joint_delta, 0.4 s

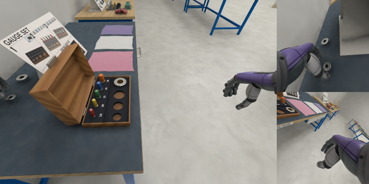R joints 52 87 -24 125 69 -59 32, 456 -325 964, 0 0 -100, 99 17 0, 41, tips 15 19 125, 21 75 125, 4 74 126, -12 75 122. L joints 101 67 -85 53 74 -44 28, 575 610 870, 0 0 -100, -83 -56 0, 60, tips 15 -8 125, 21 -84 125, 4 -83 125, -12 -84 122. Torso joints 406. Base. Head 0 46. Camera 175 0 1288, 70 0 -72, 0 -100 0

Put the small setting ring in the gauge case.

R500500500500500500500501t500500500m500500500r500500500 L465484501479502536506490t500497500i500503500m500502500r500502500 B500500500 E500500
